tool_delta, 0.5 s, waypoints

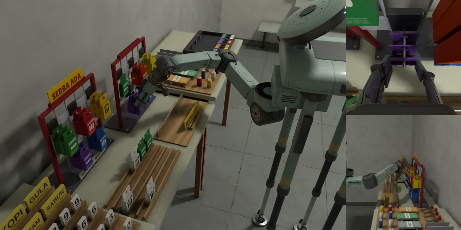R -151 844 1267, -47 86 17, 34 0 94, 51. Base. Camera 1729, 0 59 81, 100 0 0

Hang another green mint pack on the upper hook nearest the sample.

R489500489500500500515
